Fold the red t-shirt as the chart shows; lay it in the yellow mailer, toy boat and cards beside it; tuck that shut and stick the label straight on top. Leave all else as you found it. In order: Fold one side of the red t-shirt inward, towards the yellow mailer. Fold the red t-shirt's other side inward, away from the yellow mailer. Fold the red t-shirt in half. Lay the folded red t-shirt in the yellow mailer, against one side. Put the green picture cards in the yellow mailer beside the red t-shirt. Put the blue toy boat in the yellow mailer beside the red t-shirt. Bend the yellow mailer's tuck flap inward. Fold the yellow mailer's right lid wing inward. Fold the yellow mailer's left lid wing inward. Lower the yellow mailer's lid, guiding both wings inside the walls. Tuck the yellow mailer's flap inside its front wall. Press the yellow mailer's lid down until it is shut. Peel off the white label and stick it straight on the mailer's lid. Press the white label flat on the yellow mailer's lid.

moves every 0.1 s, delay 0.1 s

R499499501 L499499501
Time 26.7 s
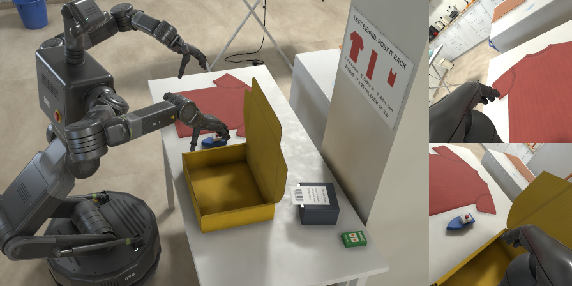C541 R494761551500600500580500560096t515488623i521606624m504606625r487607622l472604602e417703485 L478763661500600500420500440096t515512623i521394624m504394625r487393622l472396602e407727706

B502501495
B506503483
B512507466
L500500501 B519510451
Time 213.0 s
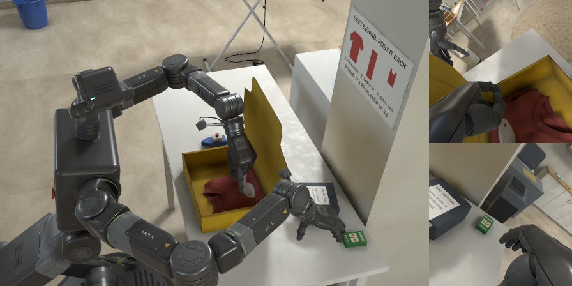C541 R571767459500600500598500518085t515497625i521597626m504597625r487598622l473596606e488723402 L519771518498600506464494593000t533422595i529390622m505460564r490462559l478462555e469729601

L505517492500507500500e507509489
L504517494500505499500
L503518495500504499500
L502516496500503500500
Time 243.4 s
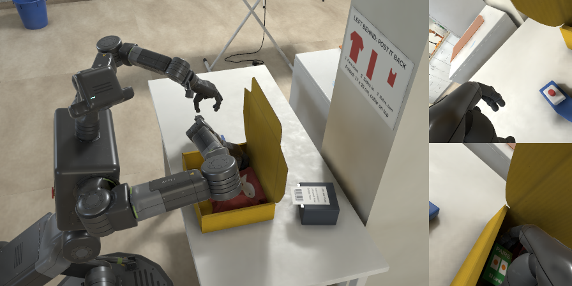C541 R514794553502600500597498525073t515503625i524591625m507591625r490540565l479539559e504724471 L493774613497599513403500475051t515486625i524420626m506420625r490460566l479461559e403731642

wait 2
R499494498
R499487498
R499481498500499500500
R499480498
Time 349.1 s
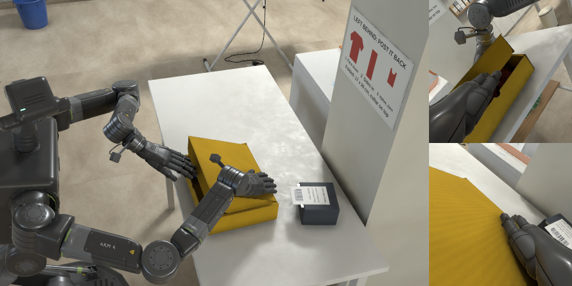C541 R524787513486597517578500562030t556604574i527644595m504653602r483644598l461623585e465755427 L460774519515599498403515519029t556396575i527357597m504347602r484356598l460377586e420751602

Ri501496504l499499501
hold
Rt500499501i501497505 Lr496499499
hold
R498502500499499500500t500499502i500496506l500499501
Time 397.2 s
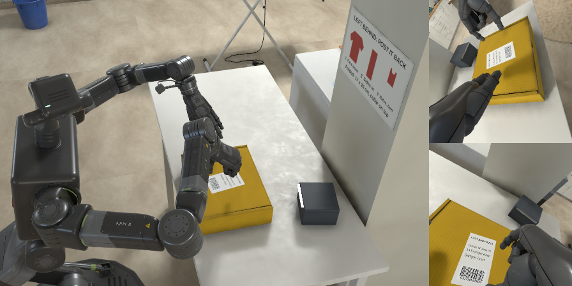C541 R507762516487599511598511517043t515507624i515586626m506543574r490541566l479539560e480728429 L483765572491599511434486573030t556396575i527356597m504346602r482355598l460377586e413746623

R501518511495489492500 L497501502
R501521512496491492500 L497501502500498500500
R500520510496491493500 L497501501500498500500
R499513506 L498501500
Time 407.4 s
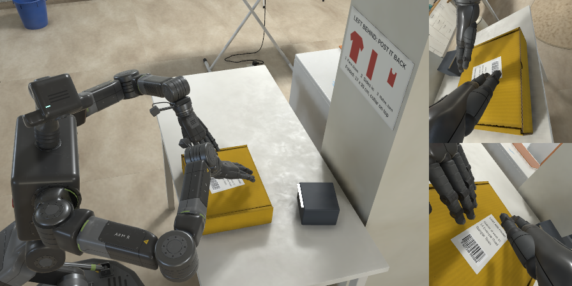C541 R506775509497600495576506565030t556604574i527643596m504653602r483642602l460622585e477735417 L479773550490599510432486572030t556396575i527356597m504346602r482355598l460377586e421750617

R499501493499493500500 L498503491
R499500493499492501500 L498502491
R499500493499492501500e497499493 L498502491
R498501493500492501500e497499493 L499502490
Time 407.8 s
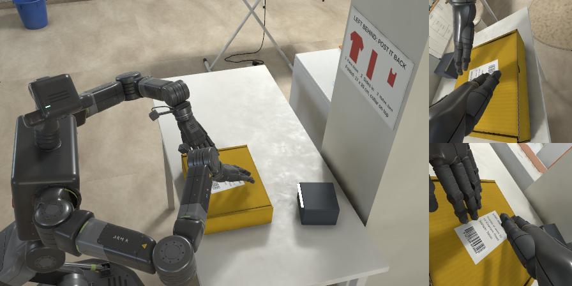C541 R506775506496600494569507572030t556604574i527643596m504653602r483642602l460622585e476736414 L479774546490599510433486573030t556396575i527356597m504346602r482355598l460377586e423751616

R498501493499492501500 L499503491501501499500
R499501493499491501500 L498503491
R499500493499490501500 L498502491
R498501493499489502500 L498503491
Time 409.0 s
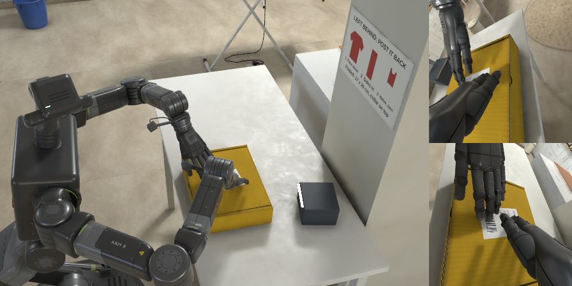C541 R506778499495599487534514593030t556604574i527643596m504653602r483642602l460622585e474738411 L478778538491599511434486574030t556396575i527356597m504346602r482355598l460377586e426753612

R499503500 L499503500
R499503500 L499503501
R499502500
Lm500501501
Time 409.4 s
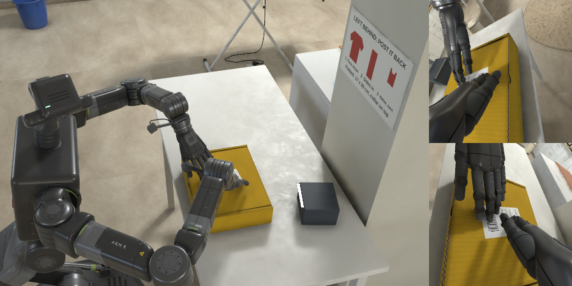C541 R506779500495599488535513593030t556604574i527643596m504654601r483642601l460622585e474739410 L478780538491599511434486574030t556396575i527356597m504346601r482355598l460377586e426754613

Rm500499502r499503496
Rr499503495 Lm500502502
Rr499504495 L499500500
Rr499504494
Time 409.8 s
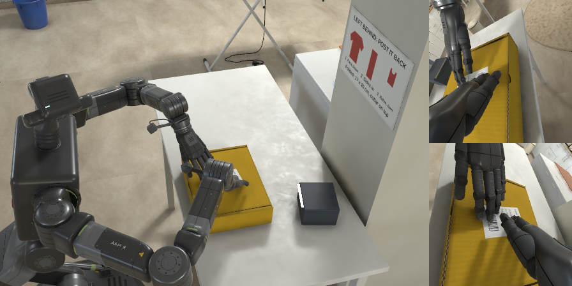C541 R506779500496599488535513593030t556604574i527643596m504655601r483642601l460622585e474739410 L478780538491599511434486574030t556396575i527356597m504346601r482355598l460377586e426754613

Rm500498502r500499500 Lm500502503
Rr500499500
Rr500499500
Rr500504494
R498500500499501501500r500505493 L500500501500501501500m500503503
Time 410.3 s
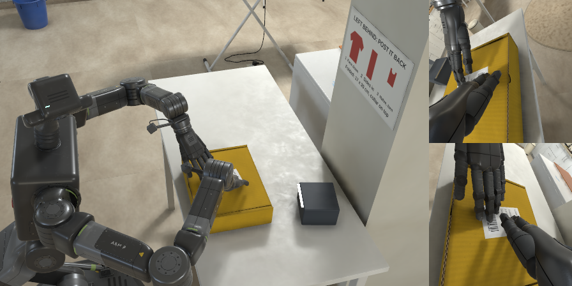C541 R506779500496599488535513593030t556604574i527643596m504654601r483641603l460622585e474739410 L478780538491599510434486574030t556396575i527356597m504346601r482355598l460377586e426754613

R497500500m500498502r500505493 L500500502
R497500501499502501500 L500500503501502501500
R497500501499502500500r500499500 L500500503501502500500
R497500500499502500500m501497503 L500500502501502500500
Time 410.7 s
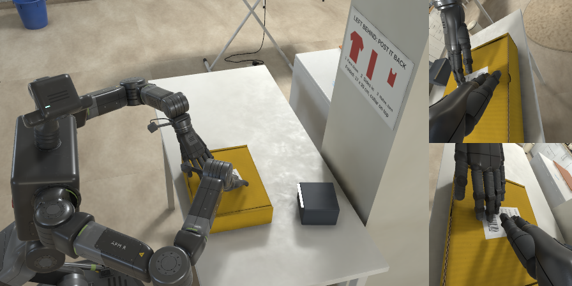C541 R505779500495599488537513592030t556604574i527643596m504654601r483643601l460622585e474739410 L478780539491599510436486576030t556396575i527356597m505346601r482355598l460377586e425754613

R497500500499502500500 L500500502500502500500m500504504
R497500500499502501500m501497504r499504495 L500500502501502501500
R497500500499503501500m500497504r499505494 L500500503501502501500
R497500500r499505493 L500499503501502501500m499504505
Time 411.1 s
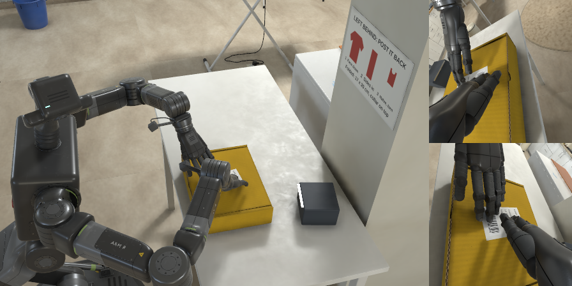C541 R504779500495599489540513591030t556604574i527643596m505654601r483642601l460622585e474739410 L479780540492599511438486578030t556396575i527356597m505346600r482355598l460377586e425754613

R497500500499502500500 L501499503500502500500
R497500500499502500500r500500499 L501500503500502500500
R497500500499502500500m500496504 L500500503501502500500m499504505
R497500500499502501500m500496505 L500500503501502501500
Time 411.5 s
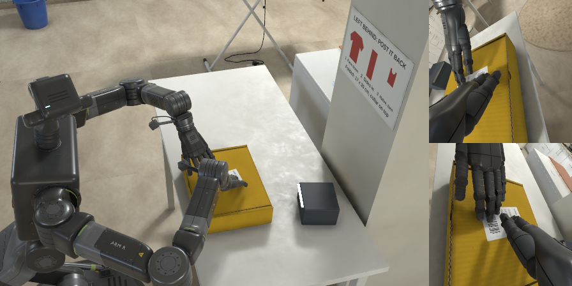C541 R504779500495599489542513590030t556604574i527643596m505654601r483642601l460622585e474739410 L479780541492599510441487579030t556396575i527356597m505346601r482355598l460377586e425755613

R497500499499502501500r500503497 L500500502501502501500m499505505
R497500499499503501500r500504495 L501500502501502501500
Rm500497503r500504494 L500500502501502501500
R497500500499502500500m499497503r500501499 L500500503501502501500
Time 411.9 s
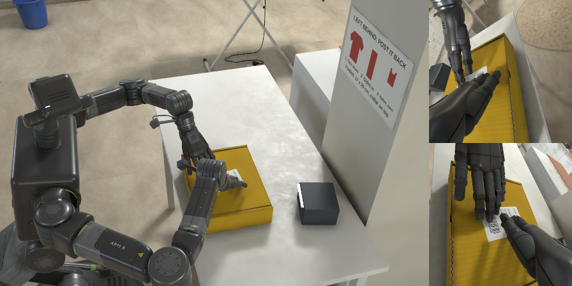C541 R503779500494599489545513588030t556604574i527643596m505654601r483643600l460622585e474739409 L480780541492599511443487581030t556396575i527356597m504346602r482355598l460377586e425755613

R497500500499502500500r500500499 L500500503
R498500500m499495505 L500500502501501500500
Rm499495505r500502498
hold
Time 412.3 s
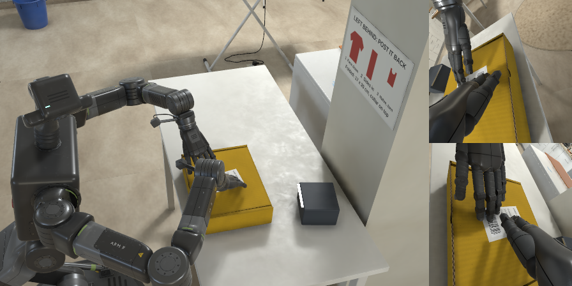C541 R503779500494599489546512588030t556604574i527643596m505654601r483643600l460622585e474739409 L480780542493599511445487582030t556396575i527356597m504347602r482355598l460377586e425755613

hold
Rm499495505r500501498
Lm499504505
hold
Rm499496505r500501498
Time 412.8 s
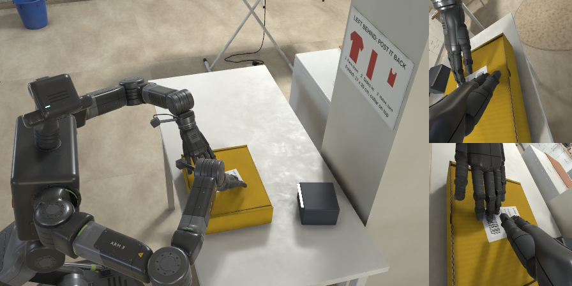C541 R503779500494599489546512588029t556604574i527643596m504653602r483644599l460622585e474739409 L480780542493599511445487582030t556396575i527356597m504347602r482355598l460377586e425755613

hold
hold
R499501499m500496504 L499501501m500504504
R499502499 L499501502
R499502498 L499502502
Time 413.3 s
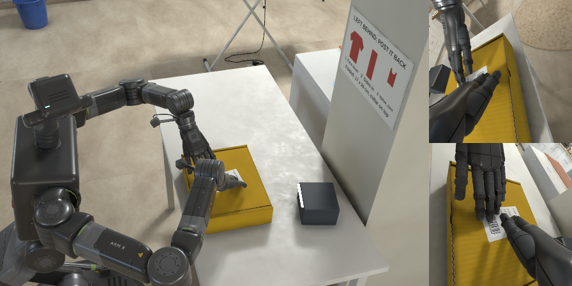C541 R503779500494599489546512588030t556604574i527643596m504653602r483642601l460622585e474739409 L480780542493599511445487582030t556396575i527356597m505347602r482355598l460377586e425755613

R499502498 L499502502m499504504
R499502498 L498502502
R500502498 L498502502
R500502497 L499502502
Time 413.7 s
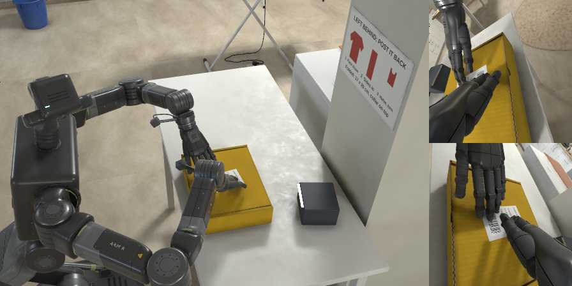C541 R503780500495599489546512588030t556604574i527643596m505654601r483642601l460622585e474739409 L480780543493599511445487583030t556396575i527356597m505346600r482355598l460377586e424755614

R499502497m499495506 L499502502m499505506
R499503497r499503496 L499502503
Re501496502 Lm498506507
R500503498m498493508r499503495 L499502502m498507508
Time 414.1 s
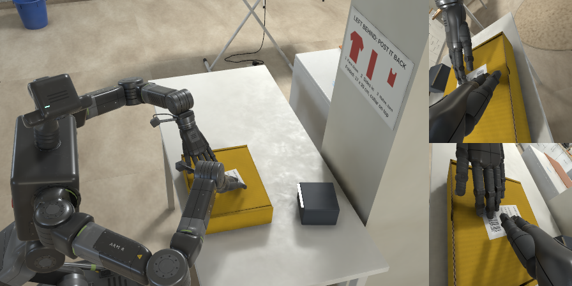C541 R503780499495599490546512588031t556604574i527643596m505655600r483643600l460622585e473739408 L480781543494599511445487583031t556396575i527356597m505345600r482355598l460377586e424755614

R500503497r499503495 L499502502
Rr499503495 L499502502m497508509
R499502498r499503494
Rr499503495
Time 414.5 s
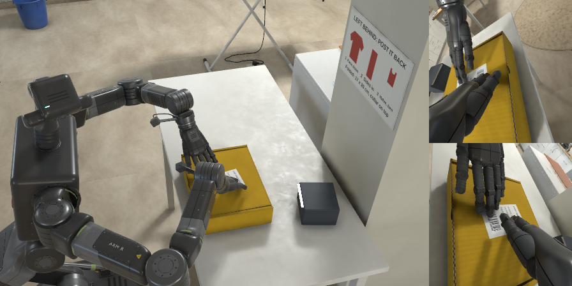C541 R503780499495599490546511588031t556604574i527643596m505655600r482643600l460622585e473738407 L480781544494599511445488583031t556396575i527356597m505345600r482355598l460377586e423755614

Rm497492509r500502497
Lm497508509
Rm496492509 Lm497509509
hold
Rr500502497 Lm497510510
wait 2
R501503498m497492508 L499498503
R503503497 L498493506
R504503497m496491509 L498491511m498509509
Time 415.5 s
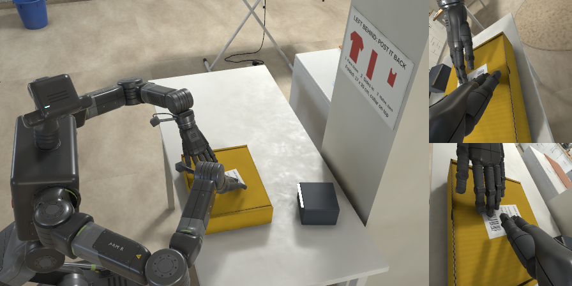C541 R503780499495599490546511588030t556604574i527643596m505655601r483642601l460622585e473738407 L480780544494599510445488583029t556396575i527356597m503348603r482355598l460377586e423755615

R505503496m496490510r499503496 L497493515m500506506e493492507
R505503496 L496495522m500505504
R504504497m495490509 L496497526m501500500
R503504497 L496499528m502494494
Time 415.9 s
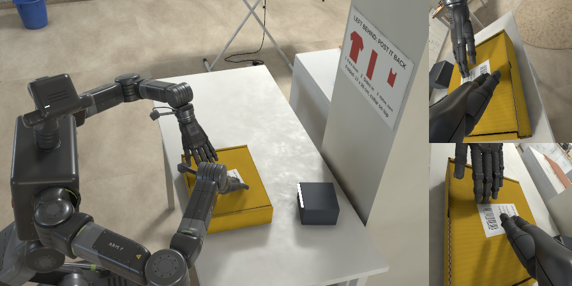C541 R505780498495599490546511588030t556604574i527643596m506653602r482642601l460622585e473738407 L479777551493599512445486582025t556396575i527356597m502356611r482355598l460377586e419753619

R504504497m494491509 L496499528m502492493
R504504496 L496499527m501493493
R504504497m493492509 L496500525
R504504497m493491509 L497502517
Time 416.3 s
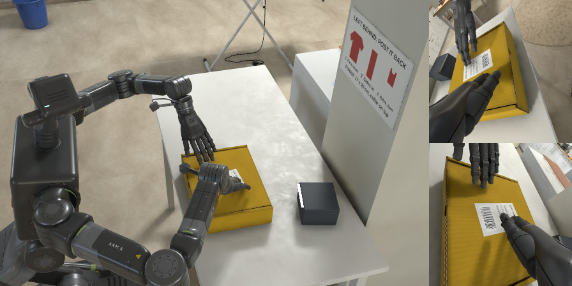C541 R506780498496599491545510589029t556604574i527643596m506652603r482642601l460622585e473739407 L477777562493599512445486582029t556396575i527356597m504347603r482355598l460377586e412752623

R504504497m494492508 L498505509
L499507504
R503505497 L500507504
hold
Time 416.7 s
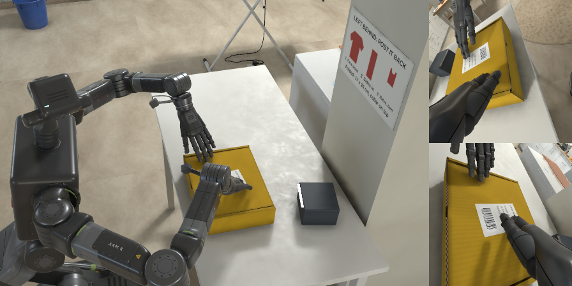C541 R507780498496599491545510588029t556604574i527643596m504652603r482642601l460622585e473739407 L477780567493599512445486582030t556396575i527356597m504346601r482355598l460377586e410753624

Rm495493507 L500502501
Lm499502503
Lm499503503
Rm495493506 Lm499503503
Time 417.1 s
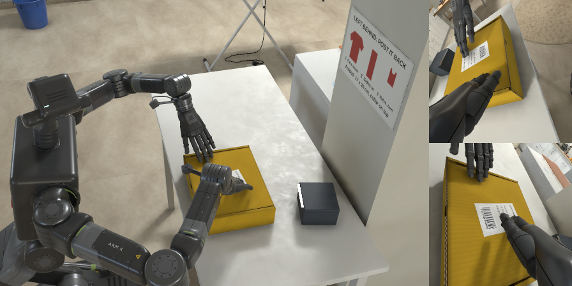C541 R507780498496600491545510589029t556604574i527643596m505653603r482642601l460622585e473739407 L477780567493599511445487582031t556396575i527356597m505344600r482355598l460377586e409754624

Lm499504504
hold
hold
R503504497m495492508 L499501500m499504505
R505503495 L499502500
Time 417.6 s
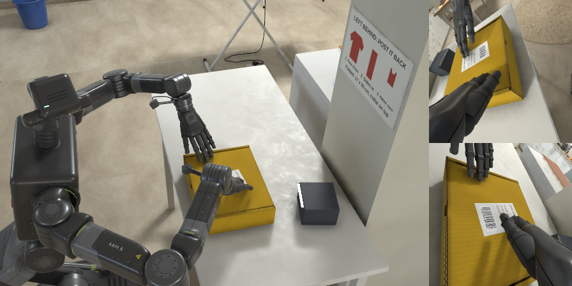C541 R508780497496599491545510589029t556604574i527643596m505653602r482642601l460622585e473739407 L477780567493599511445487582030t556396575i527356597m505345600r482355598l460377586e409754624

R505503494m494492508 Lm499505506
R502504494 L499502500
R495504494 L499502499m498506507
R490504493
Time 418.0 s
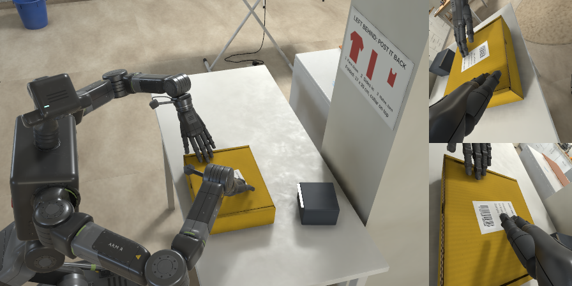C541 R509780496496599491545510588030t556604574i527643596m504653601r482643601l460622585e472739407 L477781567494599511445488583031t556396575i527356597m505345599r482355598l460377586e409754624

R487503492m496492509 Lm498507508
R485503492
R484503493497501502500m499492509 Lm499507508
R484503494m504492509 Lm499507508
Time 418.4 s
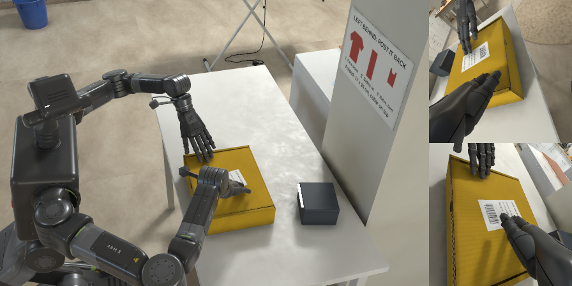C541 R504780494496599490547511588030t556604574i527643596m497654601r482643600l460622585e471739403 L477781567494599510445488583030t556396575i527356597m504345601r482355598l460377586e408754624

R484503494m506493509 Lm499507508
R484503494m507493509 Lm499507507
R484503493m508493508r500502497 Lm499508508
R483503494m505488512
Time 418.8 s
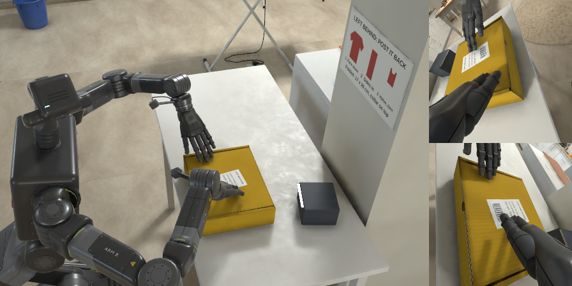C541 R499780492495599490548511587030t556604574i527643596m498654601r482643600l460622585e469739400 L477781567494599510445488583030t556396575i527356597m504346601r482355598l460377586e408754624

R483504494m505491509
R483504494m506492507
R483505493m506493506
R483505494m507493505
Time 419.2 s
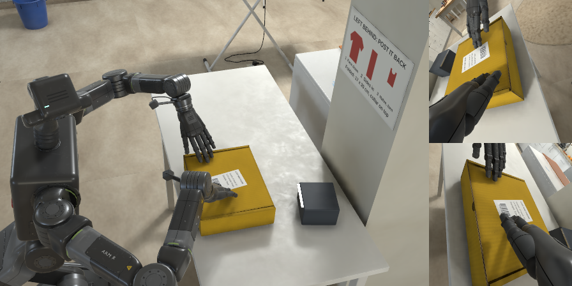C541 R494780490496599491548510587029t556604574i527643596m500652604r482642601l460622585e467739397 L477781567494599510445488583030t556396575i527356597m504346601r482355598l460377586e408754624

R483505494m508494505
R483505494m508493505
R484503495m509492506
R485503497m508491507e499496498 L499503501
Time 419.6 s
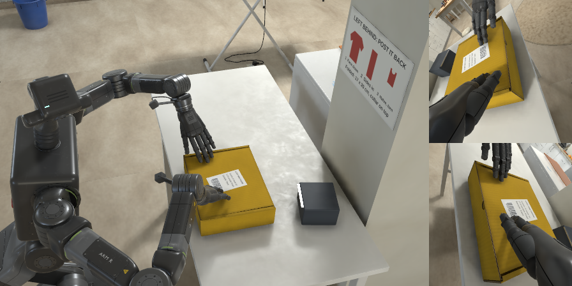C541 R489781488496599490548511587030t556604574i527643596m502653601r482642601l460622585e465739395 L477781567494599510445488583030t556396575i527356597m504346601r482355598l460377586e408754624

R488503502m507492506r500503496 Lm498508508
R491503506m506493507
R494503509m504494506
R496503510m504494507
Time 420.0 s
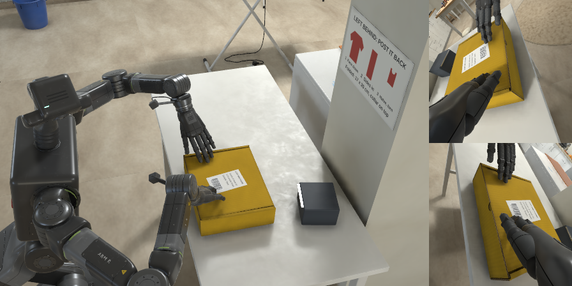C541 R485781488495599490548511587029t556604574i527643596m506651602r483642601l460622585e465738395 L477781567494599510445489583030t556396575i527356597m504346601r482355598l460377586e408754624

R502503509
R508504507m503495506 Lm499508508
R512504506m501495506
R513504506m501495506
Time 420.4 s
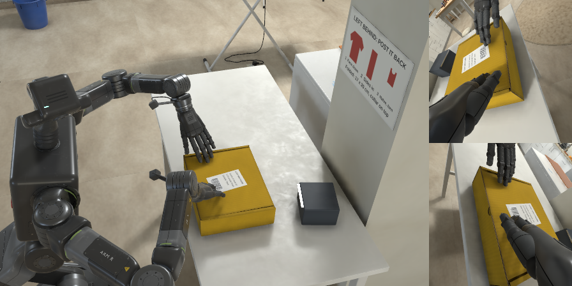C541 R487780491496599491548510587028t556604574i527643596m511650604r483642601l460622585e467739398 L477781567494599510445488583030t556396575i527356597m504347602r482355598l460377586e408754624

R514504506m498495507 Lm499508509
R514505506m496495506
R515505505m494496505
R515505505m492498503 Lm500509509
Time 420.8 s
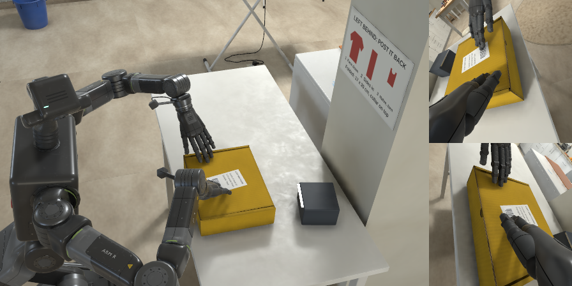C541 R492780494496600491546510588028t556604574i527643596m513651605r483642601l460622585e469739400 L477781567494599510445488583030t556396575i527356597m504346601r482355598l460377586e408754624

R515505505m491498503 Lm500508509
R514504505m490498503
R514503504m491497504 Lm500509509
R514503504 Lm499508508
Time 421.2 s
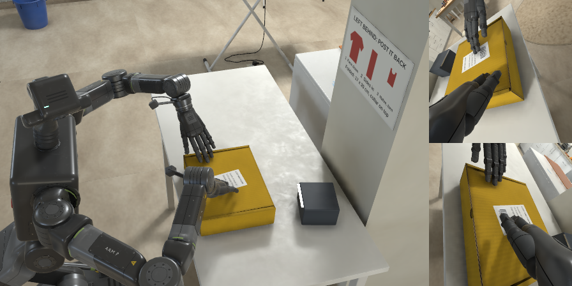C541 R497780496495599491546511588030t556604574i527643596m508654602r483642601l460622585e471739404 L477781567494599510445489583030t556396575i527356597m504346602r482355598l460377586e408754624

R515503505m492497503
R515503505m493495505 Lm499509508
R514503505 Lm499509509
R514503504m496496505r499503496e506496512
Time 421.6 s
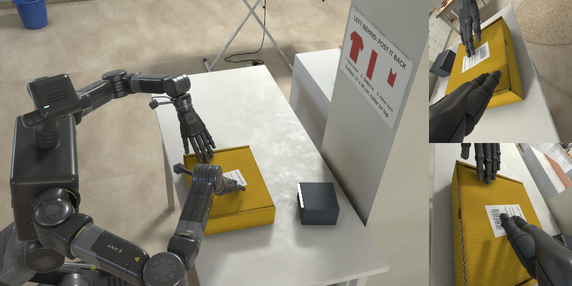C541 R502780497495599490546511588031t556604574i527643596m503655600r483642601l460622585e472739406 L477781567494599510445489583030t556396575i527356597m504346601r482355598l460377586e408754624

R514503504m497495506r499503495
R514503504m498494506r499503495
R509503503m498492508r499503494
Rm498493507r500503496
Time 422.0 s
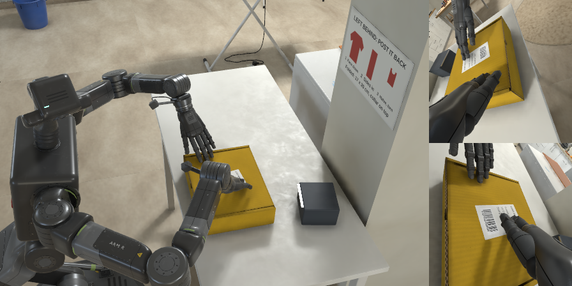C541 R508780499495599490546511588030t556604574i527643596m503654601r482643600l460622585e474739410 L477781567494599510445489583030t556396575i527356597m504346601r482355598l460377586e408754624

Rm498494505r500500499 Lm499509510
hold
Rm498495505 Lm499510510
R499504501m498496505r500504495 Lm499509509
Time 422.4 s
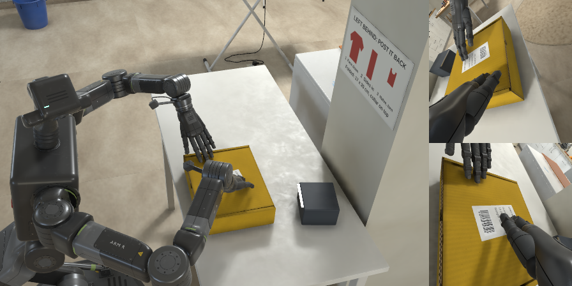C541 R508780500496599490546511588029t556604574i527643596m504653602r483641602l460622585e474739410 L477781567494599510445489583030t556396575i527356597m504346602r482355598l460377586e408754624

R498504504m498497504
R497504508m498495505r500504494 Lm499509509
R496504510m499495505
R493504507m501495506r500503496
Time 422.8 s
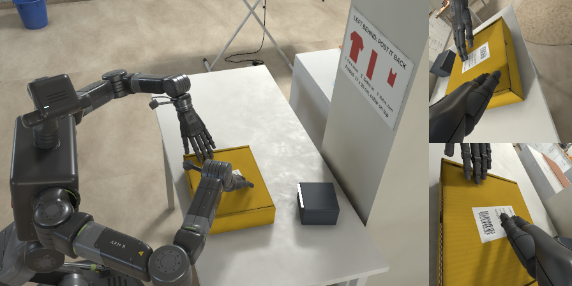C541 R508780502496599490547510588029t556604574i527643596m501652603r483643601l460622585e475739412 L477780567495599510445489583030t556396575i527356597m504347602r482355598l460377586e408754624

R489504502m502495506
R485504498m503495506
R483504496m507496505
R483504494m508495506
